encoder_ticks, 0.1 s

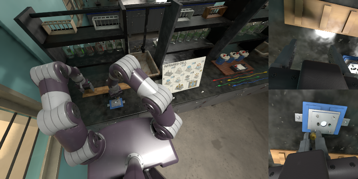R joints -34 36 22 94 -1 28 -161, 399 38 78, 1 0 -100, -28 96 -1, 14. L joints 11 36 23 78 0 42 -11, 507 273 113, -1 0 -100, -1 -100 0, 75. Torso joints 795. Base. Camera 11 -15 778, 52 -13 -84, -24 -97 0
1660,2453,2295,3122,2036,2364,216,14,2168,2462,2314,2940,2048,2531,1924,75,795,0,0,2048

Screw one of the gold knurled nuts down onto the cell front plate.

1654,2459,2294,3114,2044,2363,172,10,2168,2462,2314,2940,2048,2531,1923,75,795,0,0,2048
